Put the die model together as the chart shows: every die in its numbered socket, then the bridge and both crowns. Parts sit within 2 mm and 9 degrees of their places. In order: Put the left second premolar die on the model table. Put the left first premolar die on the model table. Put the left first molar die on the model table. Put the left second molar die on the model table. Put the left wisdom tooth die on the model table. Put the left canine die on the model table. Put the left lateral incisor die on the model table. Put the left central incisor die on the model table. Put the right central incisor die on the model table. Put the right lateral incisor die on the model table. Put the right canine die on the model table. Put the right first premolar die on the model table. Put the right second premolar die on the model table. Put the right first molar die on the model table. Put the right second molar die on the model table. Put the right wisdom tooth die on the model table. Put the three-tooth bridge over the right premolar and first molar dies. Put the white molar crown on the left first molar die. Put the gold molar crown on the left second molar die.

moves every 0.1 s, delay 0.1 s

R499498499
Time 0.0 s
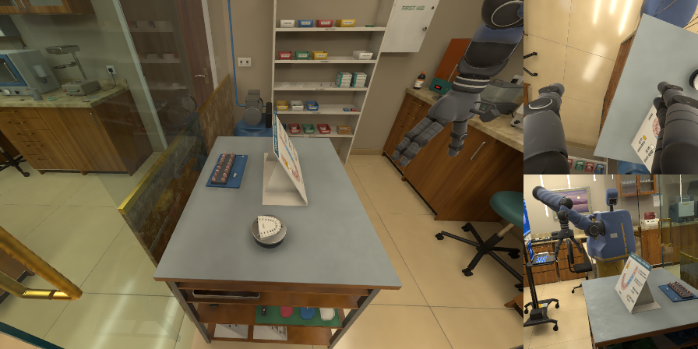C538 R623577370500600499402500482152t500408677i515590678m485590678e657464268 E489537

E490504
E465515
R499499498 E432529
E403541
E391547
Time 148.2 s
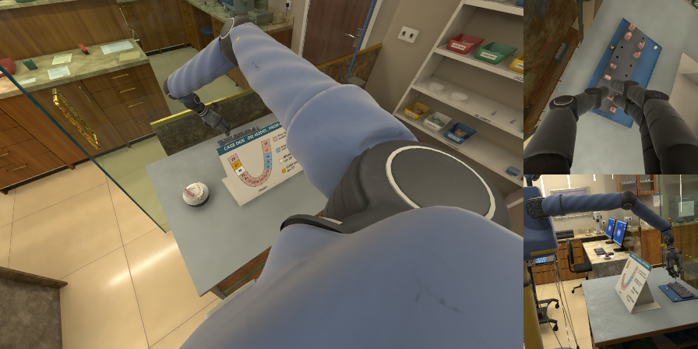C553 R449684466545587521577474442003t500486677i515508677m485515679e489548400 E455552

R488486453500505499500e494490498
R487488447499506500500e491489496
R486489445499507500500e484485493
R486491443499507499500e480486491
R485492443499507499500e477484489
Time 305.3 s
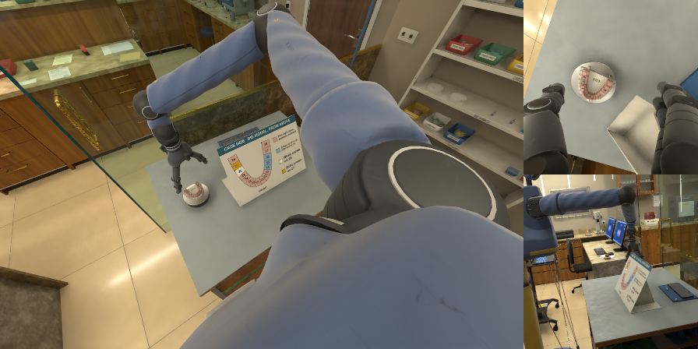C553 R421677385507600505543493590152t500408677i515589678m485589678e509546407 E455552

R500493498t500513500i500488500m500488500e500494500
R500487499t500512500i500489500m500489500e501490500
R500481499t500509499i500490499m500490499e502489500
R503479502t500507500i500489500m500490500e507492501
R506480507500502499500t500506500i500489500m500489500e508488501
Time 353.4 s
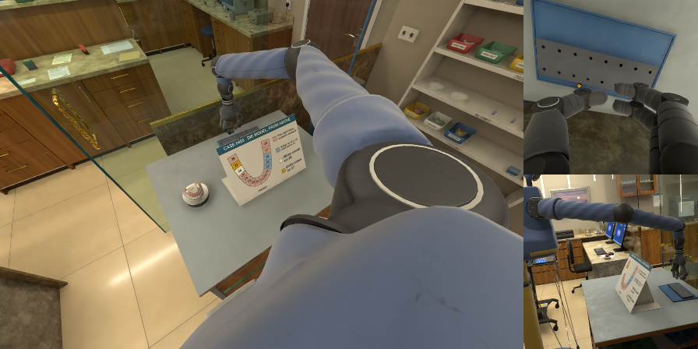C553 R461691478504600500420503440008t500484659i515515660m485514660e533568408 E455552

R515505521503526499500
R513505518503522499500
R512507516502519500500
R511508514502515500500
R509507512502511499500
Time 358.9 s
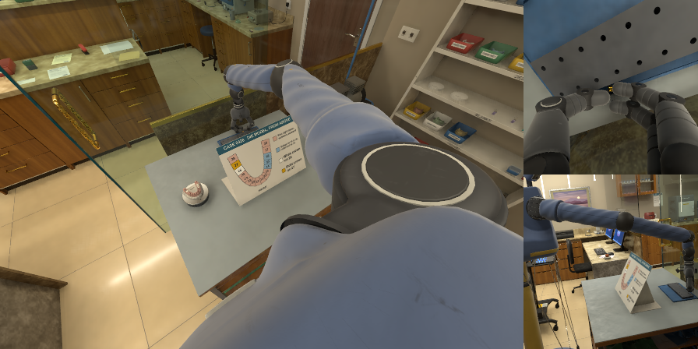C553 R472706493506600502400506493001t500487659i515512661m485509659e522580405 E455552

R500494497
R500493497
R500492497
R501492497
R501491498
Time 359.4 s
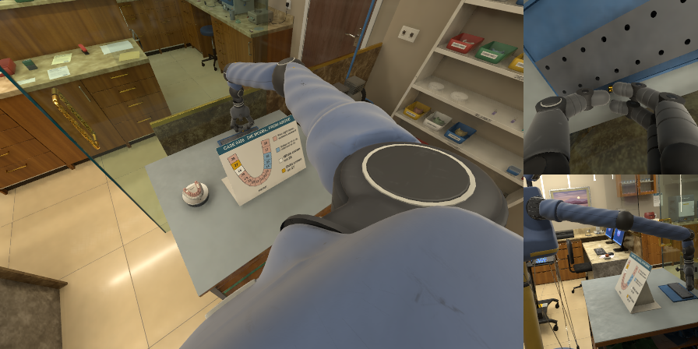C553 R472704493506600502400506493001t500487659i515512661m485509659e524578405 E455552

R501492498
R501493498
R501495497
R501495497
hold
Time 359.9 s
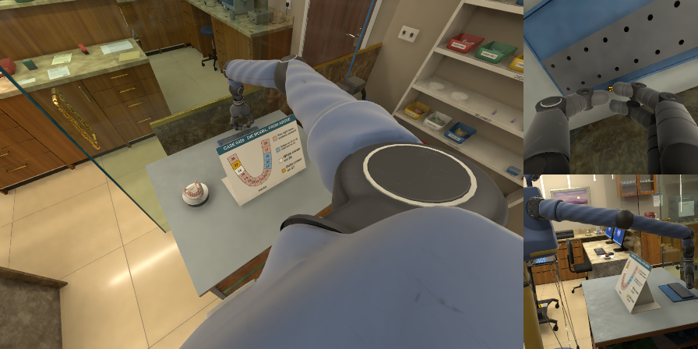C553 R472701493506600502400506493001t500487659i515512661m485509659e525577406 E455552

hold
hold
hold
R500497498
R500495498
R500493498
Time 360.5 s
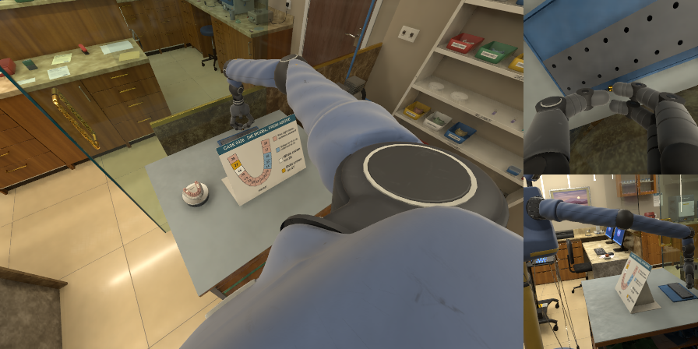C553 R472700493506600502400506493001t500487659i515512661m485509659e525577406 E455552

R501491497
R501488497
R501485497
R502486495500498500500
R503489492500497500500
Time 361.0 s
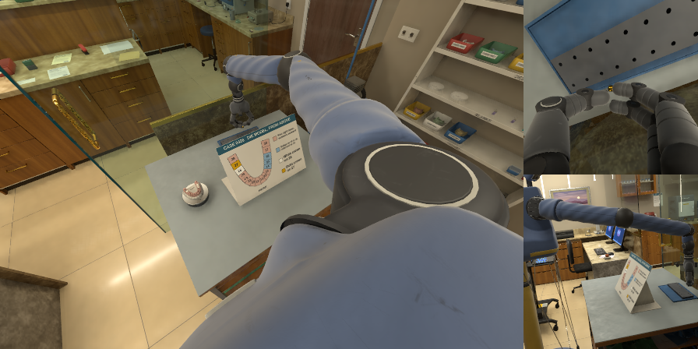C553 R473695493506600503400506493001t500487659i515512661m485509659e528574407 E455552

R506493489500494500500
R507496486499492500500
R509500484499490500500
R508503483500489500500e513499501
R508506486500489500500
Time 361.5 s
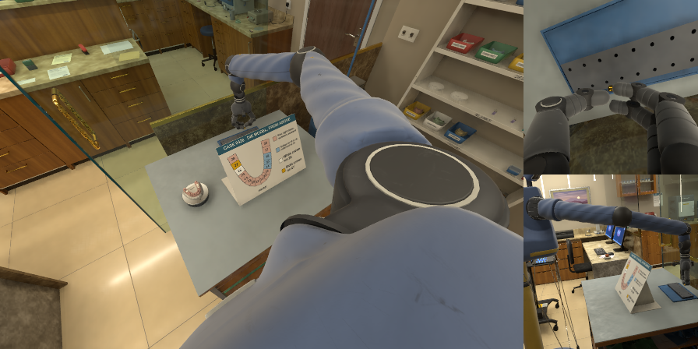C553 R476694488506600503402506479001t500487659i515512661m485509659e537572407 E455552

R506506488500491500500
R504507492500494500500
R503507494500497500500
R501506496
R501504497
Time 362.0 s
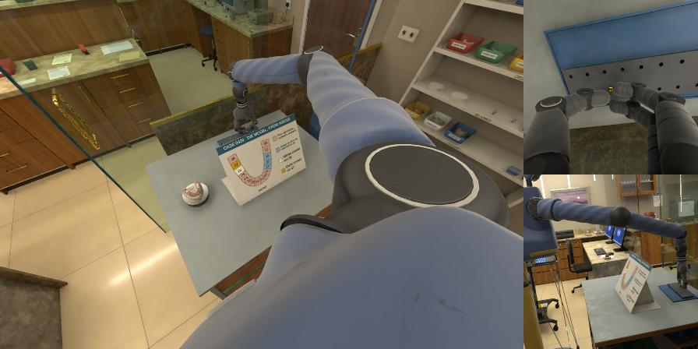C553 R478699484506600504406507468001t500487659i515512661m485509659e544571407 E455552

hold
hold
hold
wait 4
R499498499
hold
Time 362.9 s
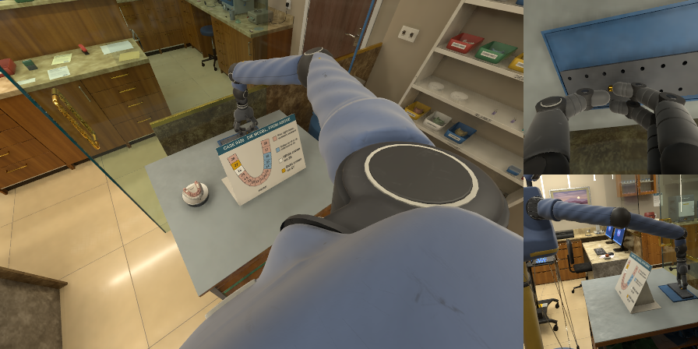C553 R478700484506600504406507468001t500487659i515512661m485509659e544572407 E455552

hold
hold
R500500498500499500500
R500503498
R500505498
R500504498
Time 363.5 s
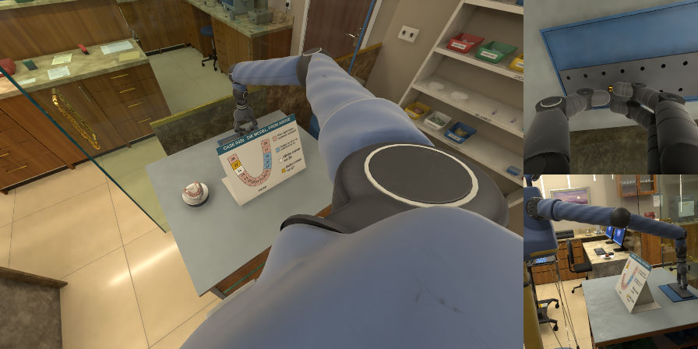C553 R478701484506600504406506467001t500487659i515512661m485509659e543573407 E455552

R500502499
R500501499
hold
Rt500501500
Ri500499500
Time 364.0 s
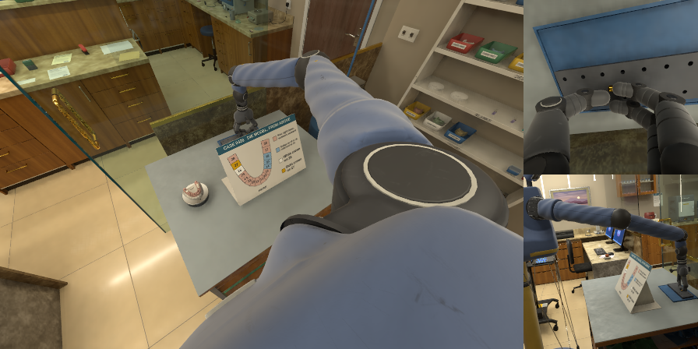C553 R478703484506600504406506467001t500487659i515512661m485509659e542574407 E455552

Rt500499500i500501500m500501500
Rt500498500i500502500m500503500
Rt500496500i500504500m500504500
Rt500495500i500505500m500507500
hold
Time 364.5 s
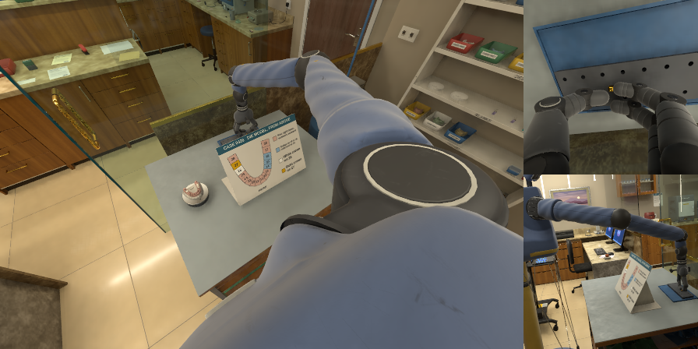C553 R478703484506600504406506467004t500485659i515514661m485511659e542574407 E455552

hold
Rm500502501
hold
Ri500500499
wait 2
R501498498501501501500
R501498497501502502500
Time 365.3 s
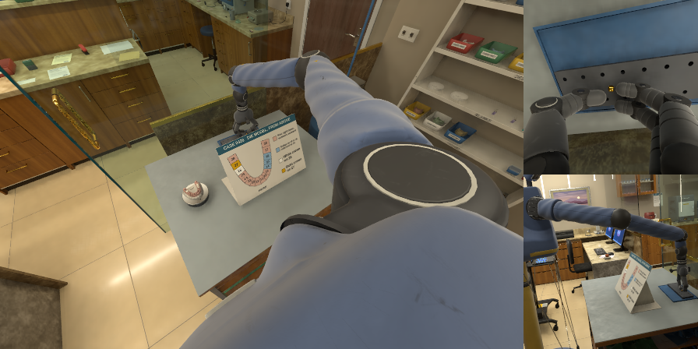C553 R478703484505600504406506467013t500481659i515517660m485517660e542574407 E455552

R502499497501503505500
R500499497501503507500
R501500498501504507500
R500499498501504506500
R501498498501503505500
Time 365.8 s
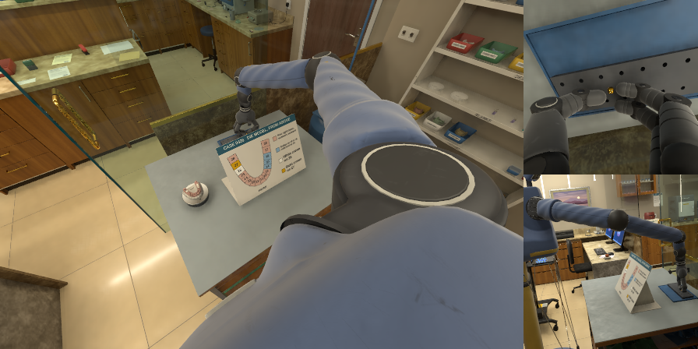C553 R478704484497600506404498473013t500481659i515517660m485517660e550575406 E455552

R501498498501502504500
hold
R500499498500501502500
hold
hold
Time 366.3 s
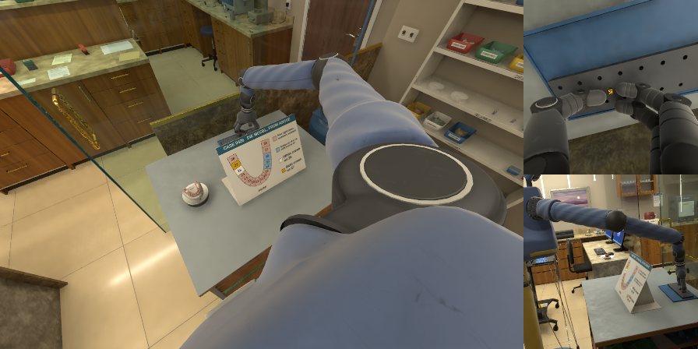C553 R478704483492599506403494476013t500481659i515517660m485517660e555575406 E455552

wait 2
R500498499t500504500i500496500m500496500
Rt500505500i500495500m500495500
Rt500505500m500495500
Rt500504500i500495500m500495500
Rt500504500i500495500m500495500
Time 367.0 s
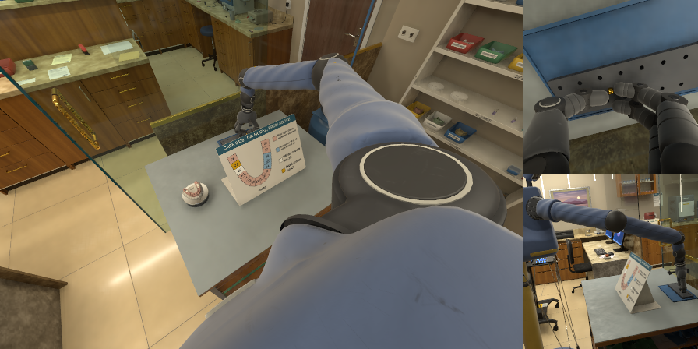C553 R478704484492599506403493476004t500486659i515513660m485513660e556575406 E455552

Rt500501500i500499500m500495500
Rt500500499i500499499m500500499
R500499498t500501498i500498498m500500499
Rm500501499
Rt500504498i500496498m500498499
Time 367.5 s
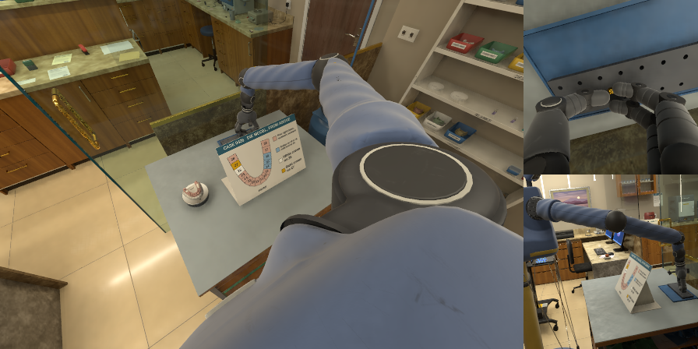C553 R478704484492599506403493476001t500487659i515512660m485509660e556576406 E455552

Ri500496499
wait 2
R500497498
R500495498
R500493499
R500490499
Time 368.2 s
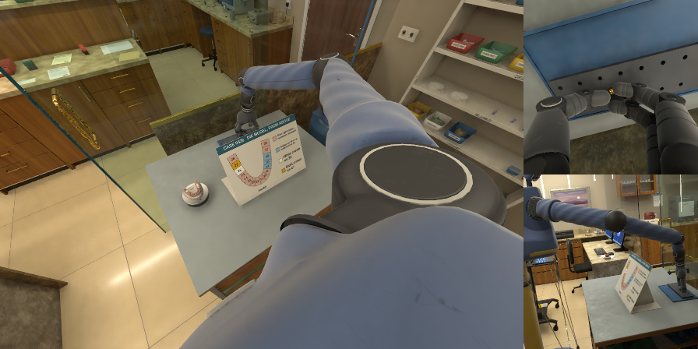C553 R478704483492599506403494476000t500488659i515512661m485507659e556575406 E455552

R500486498
R500482497
R497479494
R494476491
R489476485500499499500
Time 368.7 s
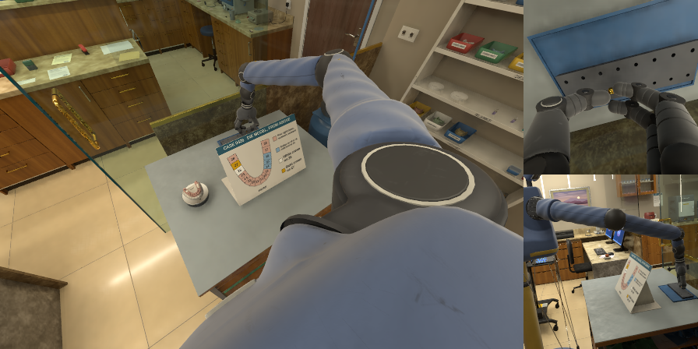C553 R478697483492599507403493476000t500488659i515512661m485507659e559572406 E455552

R485478479500498499500e498491501
R478481470500497499500e495492502
R474482465500497499500
R469485459500497499500t500502499i500495497
R467488457500497500500
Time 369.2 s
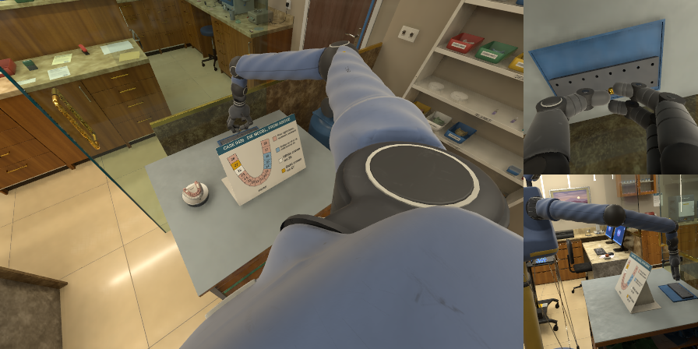C553 R468687471493599507404495472000t500488659i515512661m485507659e560567406 E455552

R466491455500497499500
R466493454500496499500e483501502
R466494454500496499500e481502502
R467495455500497499500e479502502
R467495454499497500500e478503502
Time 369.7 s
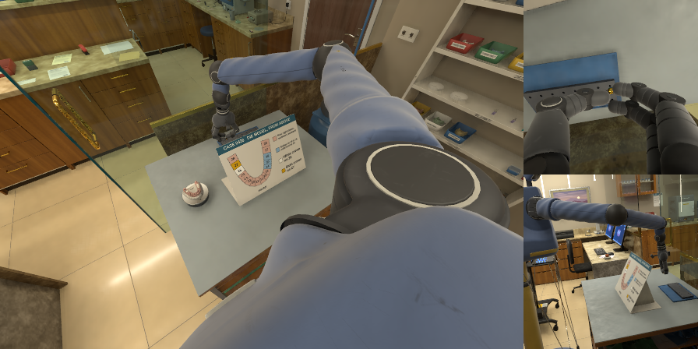C553 R451683449493599508406497466000t500487659i515512660m485507659e555567407 E455552

R467495454500496500500
R469496452500496499500
R470496451500497499500e473502501
R470495451500497499500e471490502
R472495451500496499500e470491501
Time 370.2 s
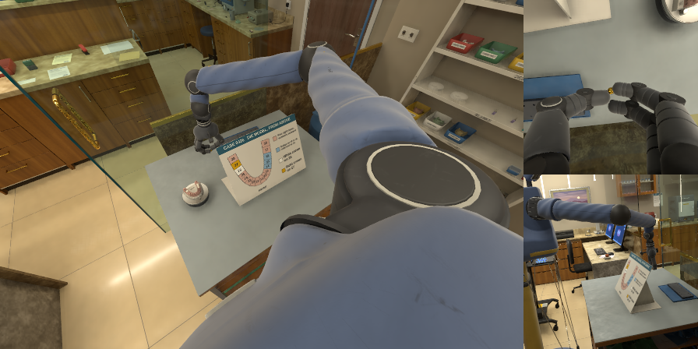C553 R434681425494599508408498461000t500487659i515512660m485507659e543568408 E455552

R474495450500496499500e471488501
R477496449500497500500e469487500
R480495451500497500500e471492499
R483495454499497499500e471492498
R486498458499497499500e472488498
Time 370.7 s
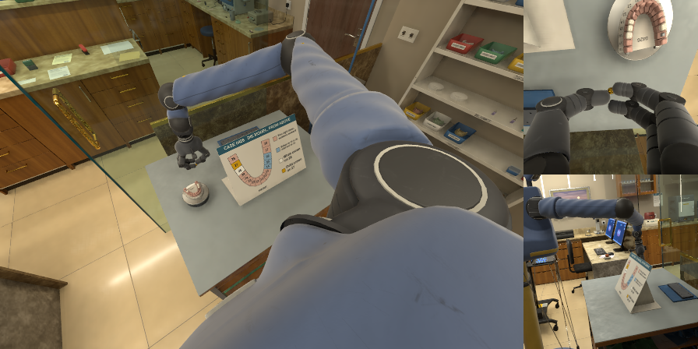C553 R420680398494599509411499455000t500487659i515512660m485507659e524561409 E455552

R487499461500497500500e473490497
R489501465500498500500
R490502469500498500500
R492505474
R494507479
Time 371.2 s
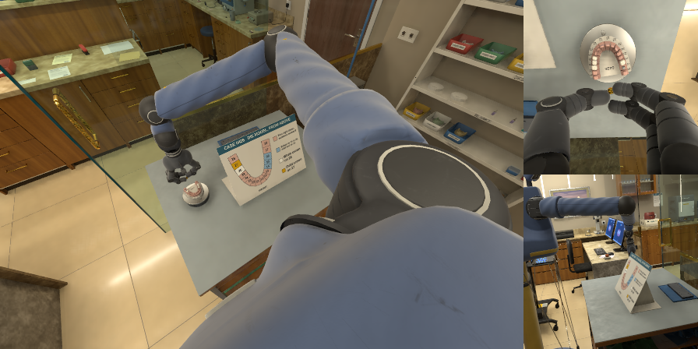C553 R415680382495599509413500451000t500487659i515512660m485507659e515559408 E455552

R496509485
R497509490
R499506495
R500504498
hold
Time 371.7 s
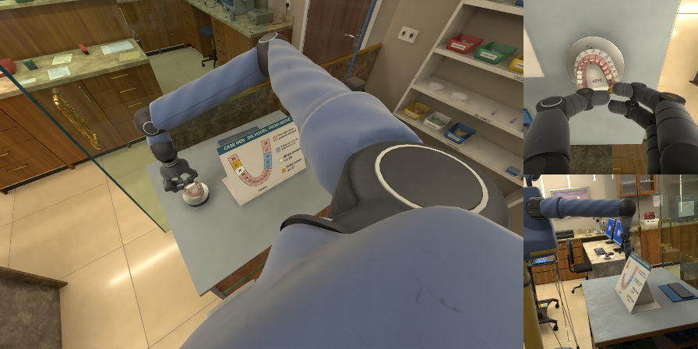C553 R413685375495599509413500451000t500487659i515512660m485507659e510562406 E455552

hold
hold
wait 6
R501502498
R501505497501499499500
R501507497
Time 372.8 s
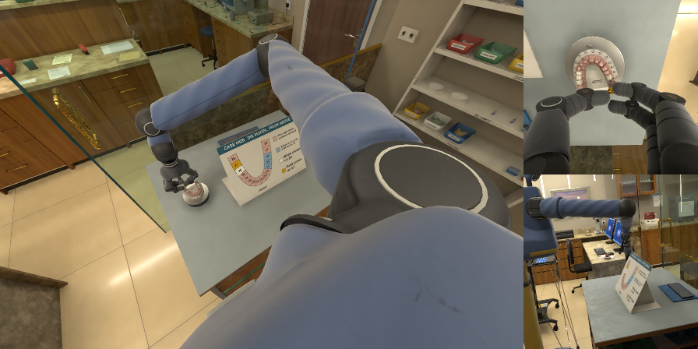C553 R413686375495599509413500451000t500487659i515512660m485507659e510563406 E455552

R501507497
R501506498
R501503498
hold
R500499498
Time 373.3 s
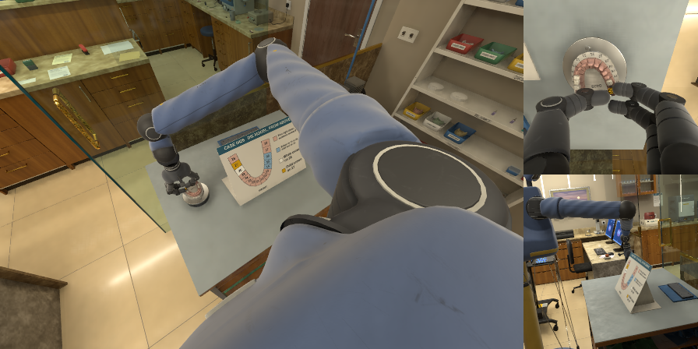C553 R413690375495599510413501450000t500487659i515512660m485507659e509565406 E455552

hold
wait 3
R500500499
R499500499500501501500
R499501498
R500501498500501501500
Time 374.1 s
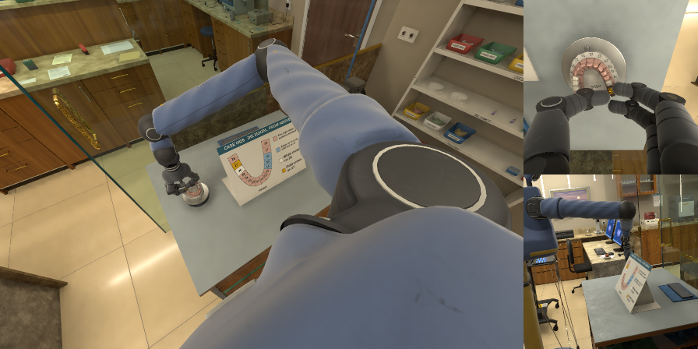C553 R413691375495599510413500451000t500487659i515512660m485507659e509566406 E455552

R500502499
R500502499
hold
hold
hold
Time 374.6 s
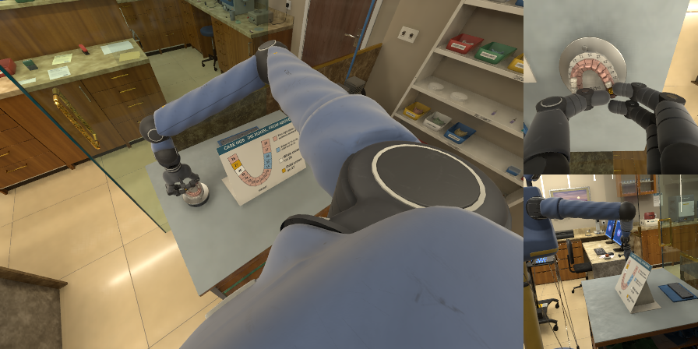C553 R413692375494599510413500451000t500487659i515512660m485507659e510567406 E455552

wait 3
Rt500501500i500497499
Rt500501500i500499500
Rt500498500i500502500m500502500
Rt500497500i500503500m500503500
Rt500495500i500505500m500506500
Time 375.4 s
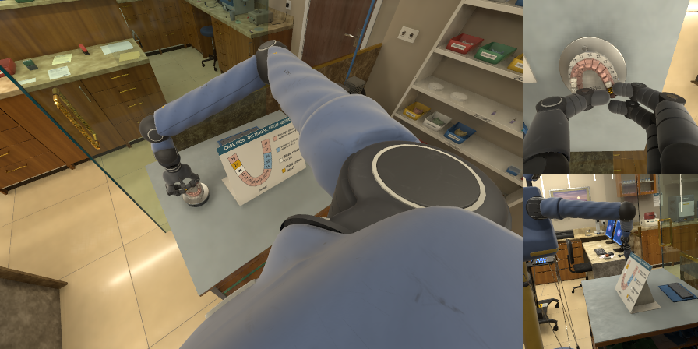C553 R413692375494599510413500451001t500486659i515512660m485508659e510567406 E455552

Rm500507501
Rt500498499m500506501
Rm500504501
hold
hold
hold
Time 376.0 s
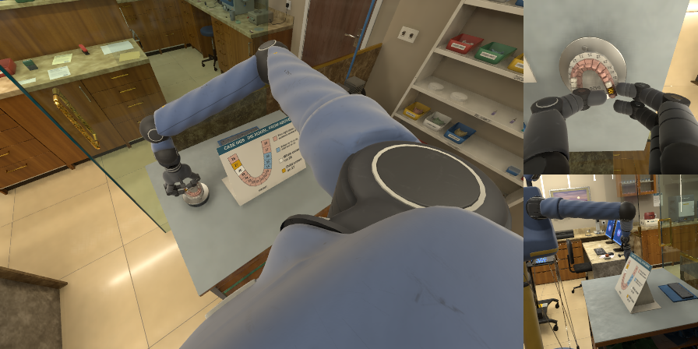C553 R413692375494599510413500451011t500482658i515517661m485516660e510567406 E455552

hold
R500495499t500492500i500508499m500508500
R500491499t500483500i500516499m500517500e500492501
R500485498t500480506i500523509m500523509e500490501
R500480498t500484508i500516508m500516508
R502479499499500499500i500510507m500510507
R505479500498500499500
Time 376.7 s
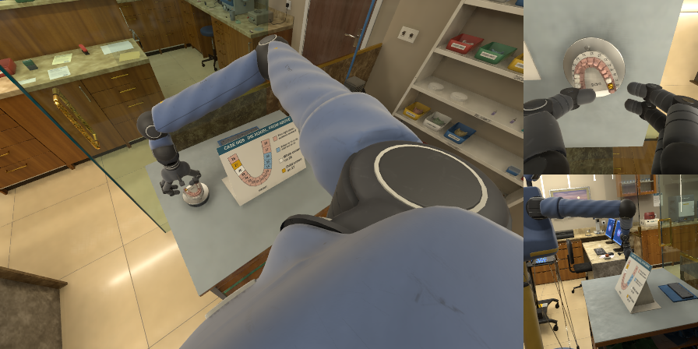C553 R413687375494599510413499451052t500463663i515537667m485537667e510563406 E455552

R508480501498500499500e505481502
R509480502498500498500e505471503
R511480503e507478502
R512482502498500498500
R511486502
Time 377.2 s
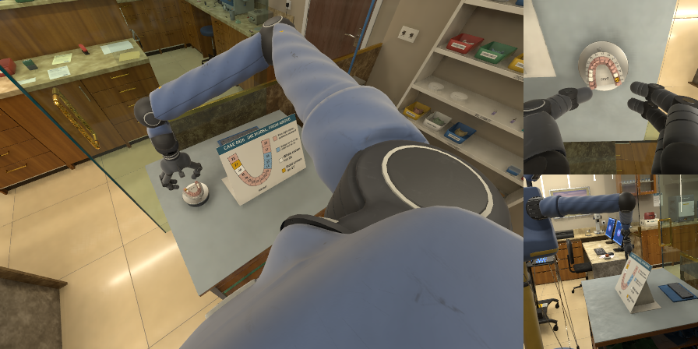C553 R417677376496600507413500451059t500459667i515540669m485540669e513553407 E455552

R509489502
R506492501
R503495499499500499500
R501497498
hold
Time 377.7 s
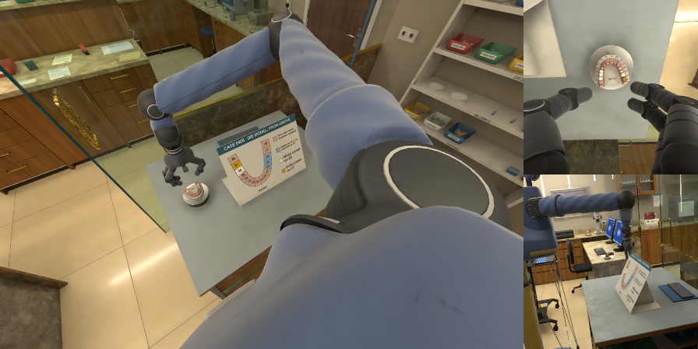C553 R421673377497600505413500451059t500459666i515540669m485540669e518551408 E455552

hold
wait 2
R499500499t500506495i500492491m500492491
R497502498501500501500t500513492i500488491m500489491
R494506496t500511493i500489493m500489493
R492509495502499501500t500506496i500491498m500491498e492504499
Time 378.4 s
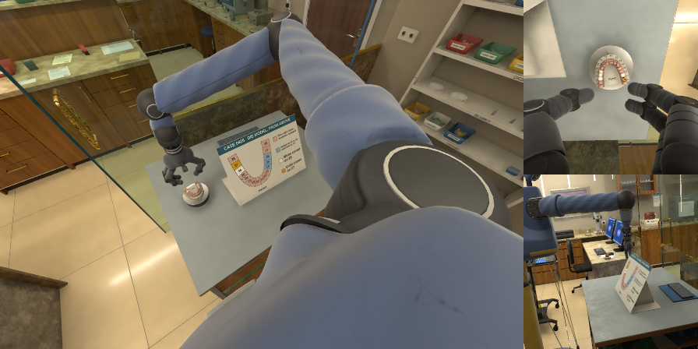C553 R421673377497600505413500451045t500465662i515533662m485533662e517551408 E455552

R489512495502498501500i500487499m500487499
R488514494502498501500t500501500i500489500m500489500
R489514495502499502500t500502501i500495500m500495500
R492515495502499502500t500506501i500497500m500497500
R494513496502499502500t500506500i500498500m500498500
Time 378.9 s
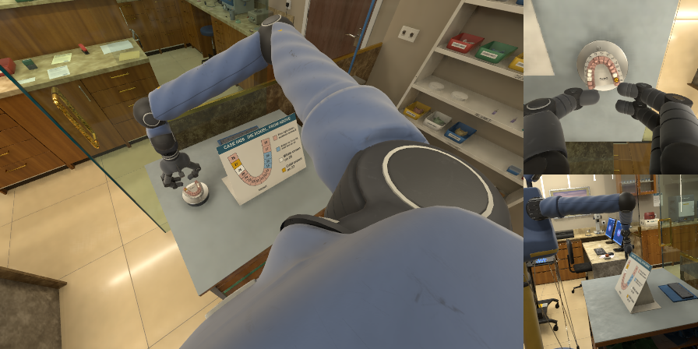C553 R415679375495600507414500449024t500472659i515518660m485518660e512553407 E455552

R495511497502499501500t500505500
R497510497t500505500
R499508498t500502500
R500504498t500502499i500498499m500498499
R500502498t500503500i500500499m500500499
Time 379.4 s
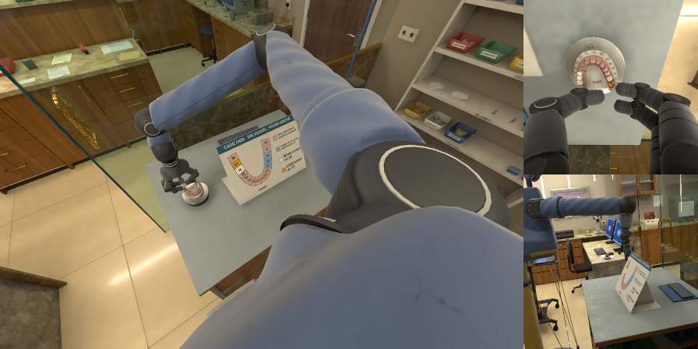C553 R413685375494599510414500448014t500480659i515517660m485516660e509557406 E455552

Rt500502499i500499499m500499499
Rt500502500i500501500m500501500
Rm500501501
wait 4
R500500499
R500503499
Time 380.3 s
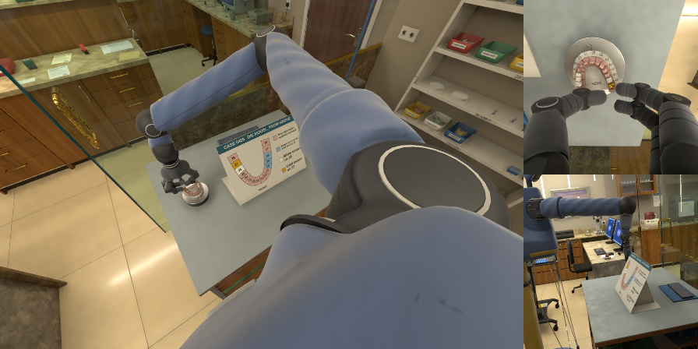C553 R413686375494599510414500448012t500482659i515516659m485517660e509558406 E455552

R500506499
R500508498
R500507498500500501500
R500506499
R500503499
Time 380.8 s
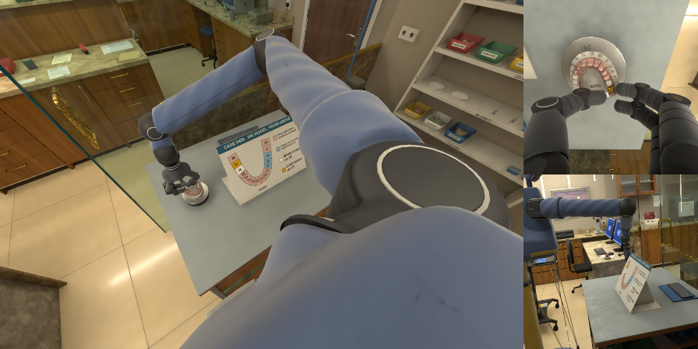C553 R413690375493599509415499448012t500482659i515516659m485517660e509561406 E455552

R500501499
hold
Rt500504500i500497501m500496500
Rt500505500i500496501m500495500
Ri500495500m500495500
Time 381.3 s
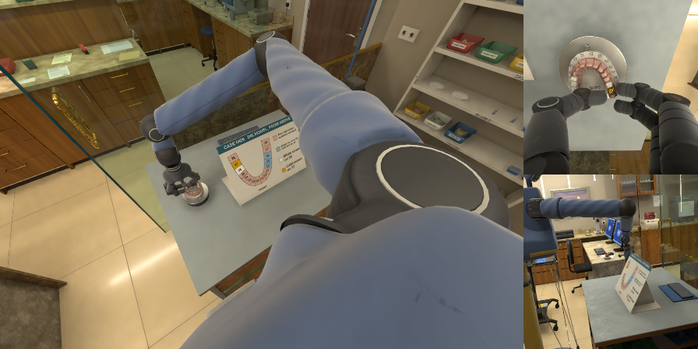C553 R413691375493599509415499448008t500484659i515515660m485515660e509561406 E455552

Rt500504500i500495500m500495500
R500499498t500504500i500495500m500495500
Rt500499499i500499499m500500499
Rt500501498i500498498m500500499
Rm500500499
